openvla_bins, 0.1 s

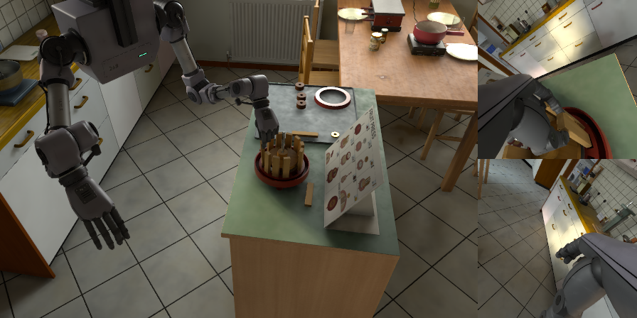R -319 161 945, 3 74 67, 72 46 -53, 96, tips 15 -12 123, 26 105 124, 5 106 125, -16 106 122, -40 102 103. L 96 -63 1487, 6 76 65, -30 -60 74, 11, tips 14 -29 124, 22 -65 125, 5 -45 65, -12 -42 58, -28 -40 53. Base. Camera 1929, -3 -74 -67

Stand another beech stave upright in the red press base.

128 128 128 128 128 128 255 128 128 128 128 128 128 128 128 128 128 128 128 128 128 128 128 129 129 128 128 128 0 128 128 128 128 128 128 128 128 128 128 128 128 128 128 128 128 128 128
